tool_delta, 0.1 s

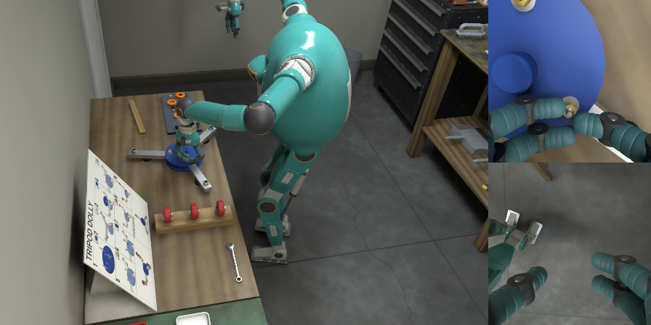R -2 977 2021, 0 100 0, -35 0 94, 40, tips 0 -29 145, 12 28 146, -12 28 146. L -145 1147 1309, 1 100 0, 92 0 -40, 0, tips 0 11 130, 12 -11 131, -12 -2 127. Base. Camera 1187, 3 66 75, 100 -5 0

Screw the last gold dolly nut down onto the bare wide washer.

R500500500500500500499t500500500i500500500m500501500 L502501500499501475499t500501500i500499500m500499500
